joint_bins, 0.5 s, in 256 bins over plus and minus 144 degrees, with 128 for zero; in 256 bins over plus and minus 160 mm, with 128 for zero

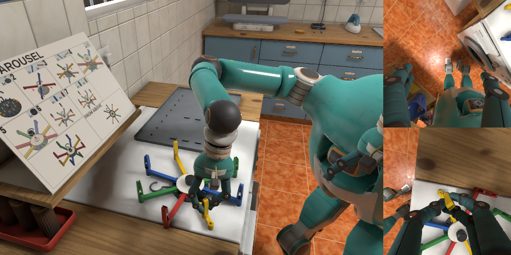R joints 121 57 -77 98 -86 86 -79, 549 -94 83, 16 3 -99, 84 -54 12, 0, tips 0 -8 144, 12 11 147, -12 -4 141. L joints 118 64 -43 124 -58 112 6, 346 136 206, 0 0 -100, 0 -100 0, 126, tips 0 75 145, 12 -74 147, -12 -74 147. Torso joints 380. Base. Camera 807 272 589, -43 -73 -54, -86 51 -1

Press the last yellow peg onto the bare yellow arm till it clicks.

129 126 127 129 127 130 130 0 128 128 128 128 128 128 128 128 128 128 128 128 128 128 128 128 255 128 128 128 128 128 128 128 128 128 128 128 128 128
